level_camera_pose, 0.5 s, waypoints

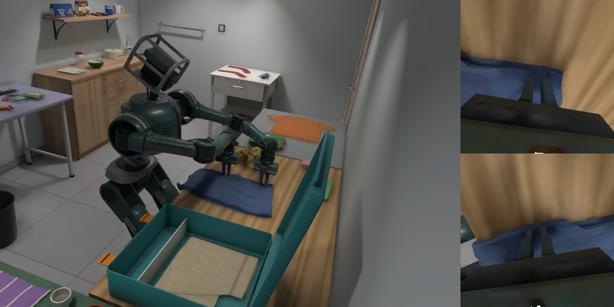R 55 845 1474, 3 100 7, 97 -1 -26, 14. L 237 846 1397, 0 100 -1, 92 0 -39, 14. Base. Camera 1646, 4 45 89, 100 -9 0
R514711618503600507597499474014 L559712599500600499592500461014 B500500500

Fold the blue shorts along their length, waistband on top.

R514712618503600507597499474014
